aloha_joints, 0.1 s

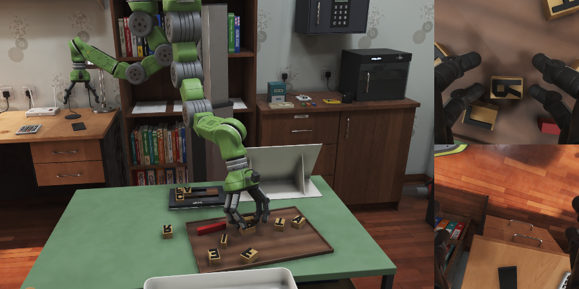R joints 39 -37 85 72 113 165 77, 360 -387 207, 10 8 -99, 99 -13 9, 126, tips 18 -74 147, 18 74 147, -18 74 147, -18 -74 147. L joints 79 4 27 68 149 90 -107, 166 733 50, 1 42 -91, 100 -3 0, 50, tips 18 33 147, 18 -33 147, -18 -33 146, -18 33 146. Torso joints 748. Base. Camera 708 1471 619, -48 -81 -35, -85 52 -2
[1.381, 0.070, 0.478, 1.193, 2.609, 1.563, -1.871, 0.40, 0.018, 0.033, 0.147, 0.018, -0.033, 0.147, -0.018, -0.033, 0.146, -0.018, 0.033, 0.146, 0.689, -0.650, 1.491, 1.251, 1.975, 2.873, 1.340, 1.00, 0.018, -0.074, 0.147, 0.018, 0.074, 0.147, -0.018, 0.074, 0.147, -0.018, -0.074, 0.147, 0.748, 0.000, 0.000, 0.000]

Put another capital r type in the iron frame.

[1.380, 0.075, 0.456, 1.180, 2.626, 1.521, -1.851, 0.40, 0.018, 0.033, 0.147, 0.018, -0.033, 0.147, -0.018, -0.032, 0.146, -0.018, 0.033, 0.146, 0.689, -0.650, 1.491, 1.251, 1.975, 2.873, 1.340, 1.00, 0.018, -0.074, 0.147, 0.018, 0.074, 0.147, -0.018, 0.074, 0.147, -0.018, -0.074, 0.147, 0.748, 0.000, 0.000, 0.000]
